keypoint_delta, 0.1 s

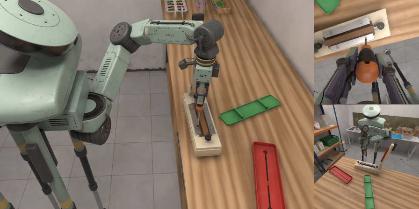R 148 645 741, 0 100 0, -22 0 -97, 31. Base. Camera 889, -1 68 73, 100 1 0

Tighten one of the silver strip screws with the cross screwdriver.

R501500500477500491522500510 B500500500
